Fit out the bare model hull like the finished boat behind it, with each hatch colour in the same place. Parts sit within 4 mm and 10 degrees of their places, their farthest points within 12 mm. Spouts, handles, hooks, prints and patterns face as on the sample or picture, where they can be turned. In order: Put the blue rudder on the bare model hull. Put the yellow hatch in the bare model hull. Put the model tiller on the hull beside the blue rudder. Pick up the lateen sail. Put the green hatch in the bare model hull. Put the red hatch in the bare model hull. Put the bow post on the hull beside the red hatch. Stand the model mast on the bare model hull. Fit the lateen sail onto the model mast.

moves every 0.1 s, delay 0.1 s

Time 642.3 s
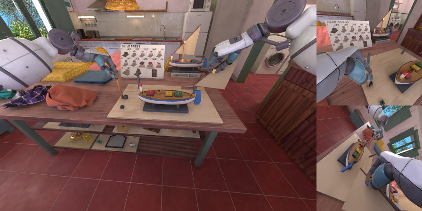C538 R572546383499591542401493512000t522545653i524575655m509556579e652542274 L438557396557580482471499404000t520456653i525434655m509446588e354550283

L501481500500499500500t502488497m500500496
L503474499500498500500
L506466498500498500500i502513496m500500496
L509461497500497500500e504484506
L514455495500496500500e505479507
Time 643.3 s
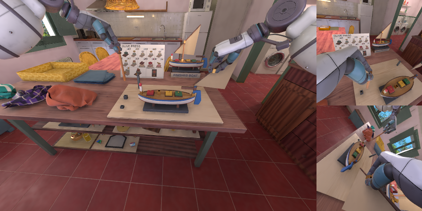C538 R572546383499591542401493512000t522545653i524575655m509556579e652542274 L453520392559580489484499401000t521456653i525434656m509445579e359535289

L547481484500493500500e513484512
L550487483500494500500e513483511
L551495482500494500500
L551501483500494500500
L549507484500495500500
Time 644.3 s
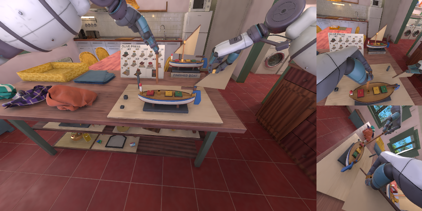C538 R572546383499591542401493512000t522545653i524575655m509556579e652542274 L500522377560580502504499400000t521456653i525434656m509445579e373527302

L504517499
L501512499
L499506500
L499502500
L500500500500499500500
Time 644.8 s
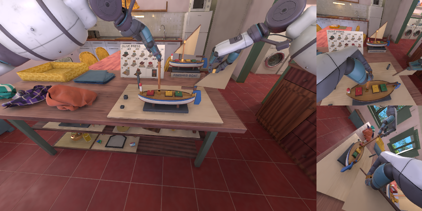C538 R572546383499591542401493512000t522545653i524575655m509556579e652542274 L501528377560580502504499400000t521456653i525434656m509445579e373529302

Rt502507498
hold
hold
hold
L499503500499497500500t504488497m500499499
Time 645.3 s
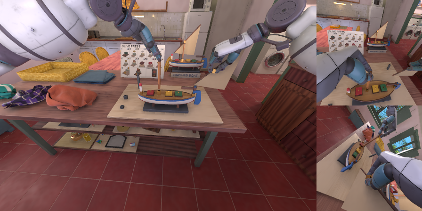C538 R572546383499591542401493512000t522545653i524575655m509556579e652542274 L501528377560580503505499400000t521456653i525434656m509445579e373529302

L499505500499493499500
L499506499499493499500
L499505499499494500500
L499504500
L500503500
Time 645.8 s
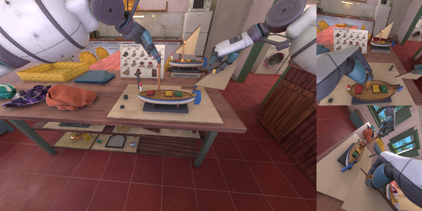C538 R572546383499591542401493512000t522545653i524575655m509556579e652542274 L500530377560580507515497401000t522456653i525434656m509444578e373530302

L500503500
L500503500
L500503500
hold
L500501500
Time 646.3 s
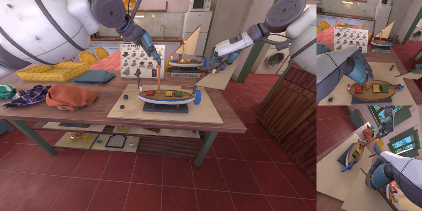C538 R572546383499591542401493512000t522545653i524575655m509556579e652542274 L500532377560580507515497401000t522456653i525434656m509444578e373530302

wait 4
L500504500500501500500e499500499
L500507500500502500500e498500498
L500508501500503500500
L500508501
L500508501500502500500
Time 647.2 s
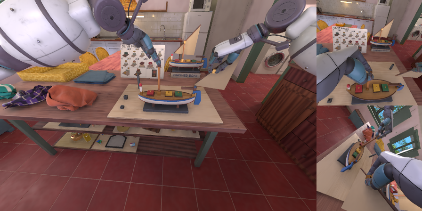C538 R572547383499591542401493512000t522545653i524575655m509556579e652542274 L500534377560580506513497401000t522456653i525434656m509444578e372531302

Rt500507497 L500508500500503500500
L499508500
L499507500
L500504500
hold
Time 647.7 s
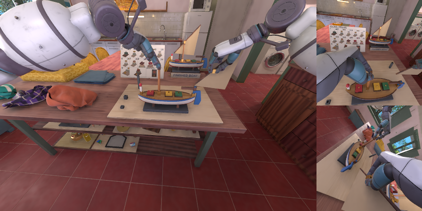C538 R572547383499591542401493512001t522545652i524575654m509556579e652542274 L500537377560580504509498400000t522456653i525434655m509444578e371534301

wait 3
Lt501494498i501506498
L500502500t499500500i500501500
L500501500t500501500i500499500
hold
Lt501501500i500499500
Li500499500
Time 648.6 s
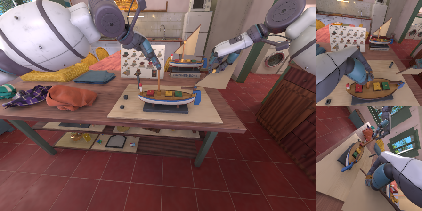C538 R572547383499591542401493512001t522545652i524575654m509556579e652542274 L500537377560580504509497400000t522458654i525432656m509444578e371534301

Lt500505500i499495500m500500501
Lt499509499i498485499m500501506
Lt499507500i498489499m500500507
Lt499502500i499494500m500503507
Lt500498500m500502506
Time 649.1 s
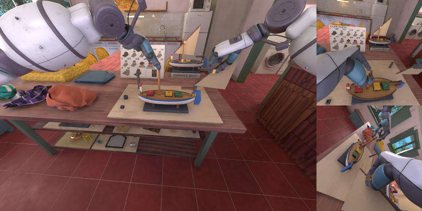C538 R572547383499591542401493512001t522545652i524575654m509556579e652542274 L500538377560580504509497400013t522466653i523420655m509445585e371534301

Lt500497500i500501500m500499504
R499500500 L499499500t500497500m500498504
R495498500 L497495500m500500503
R490497500 L493489499m500500502
R483494501 L486482497500498499500m500500502
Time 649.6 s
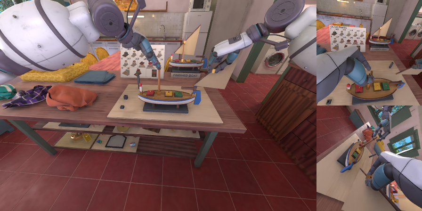C538 R570546383499591542401493513001t522545652i524575654m509556579e652542274 L499536377560580504509498400009t522463653i523421655m509446591e371533301

R475492501 L478477493501496498500
R466489502501500500500e488492516 L469475485501492497500m500500501e479489479
R460487502e485490519 L463474479502488497500
R453483501501499499500e480489524 L462475476502487496500
R450483501501499499500e478488524 L465479478502488496500
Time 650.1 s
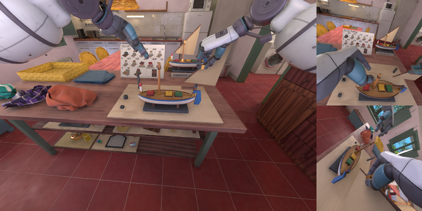C538 R554541384499591542401493512001t522545652i524575654m509556579e646539281 L485523370562577514523499403009t522462653i523421655m509445593e362529292

R448484503502500499500e476488525 L472485483501491497500
R448484503e474487525 L478487486500493498500
R448485501501500500500t500508498i501492498e472486525 L485493490
R448482501502500500500i501493498e470484524 L491494494500498500500
R449485500t501509498i501491498e472485521 L495498497
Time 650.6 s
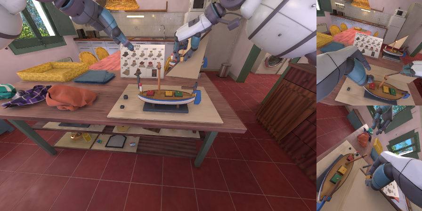C538 R526532384500590544401494512001t522544652i524575654m509556579e632531295 L473516362563574524536499407009t522462653i523421655m509445593e353527281

R451486499502499500500t501508498i501494498
R457489497t501509498i501491498
R464491495t501507498i501493498
R477497489
R488503484
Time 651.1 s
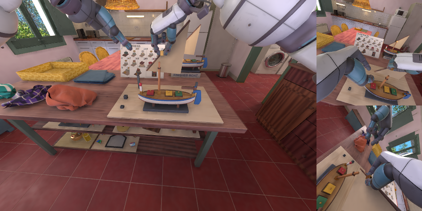C538 R504526382500589546401495511000t522545653i524575655m509556579e618524304 L472516362563574524537499407009t522462653i523421655m509445593e353526280

R496505485e506500496
R499504489
R500502494500500500500t500510497i501492498
Rt500508497i501494498
Rt500508498
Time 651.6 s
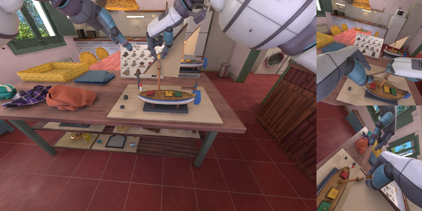C538 R502528377500589546401494511000t521545653i524575655m509556579e619525304 L472516362563574524537500407009t522462653i523421655m509445593e352527280

Ri501493498
Rt501507498
hold
hold
R501504499499500500500
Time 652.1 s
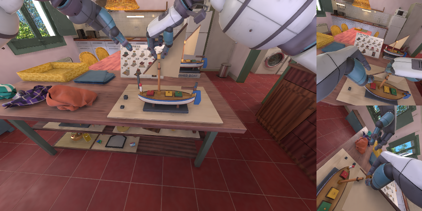C538 R502528377500589546401494511001t521545653i524575655m509556579e619525304 L472516362563574524537500407009t522462653i523421655m509445593e352527280

R501508497
R501508497498501501500
R501506498
R501504499
R500503499
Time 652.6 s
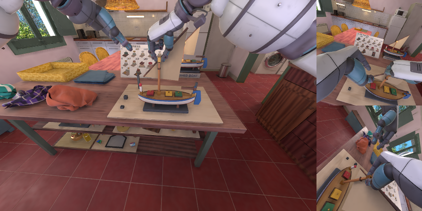C538 R502531375500590544401494512001t522545653i524575655m509556579e620527304 L472516362563574524537500407009t522462653i523421655m509445593e352527280

R500502500
R500503500
R500503500
hold
R500501500
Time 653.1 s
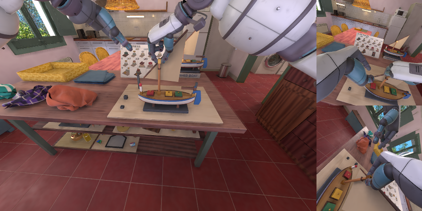C538 R502533375500590544401494512001t522545653i524575655m509556579e620528303 L472516362563574524537500407009t522462653i523421655m509445593e352527280

hold
hold
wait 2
R499503500
R499505499
R499507499500500499500
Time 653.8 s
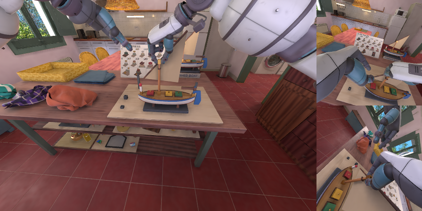C538 R502534375500590544401494512001t522545653i524575655m509556579e621529303 L472516362563574524537500407009t522462653i523421655m509445593e352527280

R500506499
R500506499
R500505499
R500505500501500500500
R499504500
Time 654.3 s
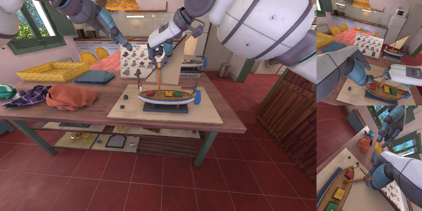C538 R502537375500590544401494512001t522545653i524575655m509556579e621530303 L472516362563574524537500407009t522462653i523421655m509445593e352527280

R500503500500500499500
hold
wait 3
Rt500504499i500496499
Rt499500500i500499500
Rt500499500i500501500
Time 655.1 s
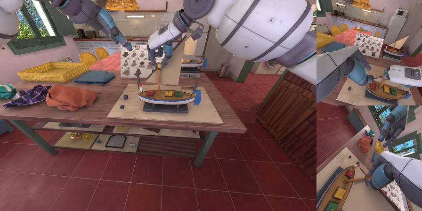C538 R502538375501590544401495512001t521544653i524575655m509556579e621530303 L472516362563574524537500407009t522462653i523421655m509445593e352527280

hold
Rt500499500i500501500
Ri500501500
Rt500495500i499505500m500500501
Rt500492500i499506500m500501504
Ri499504500m500498508
Rt500496500i500501500m499498510
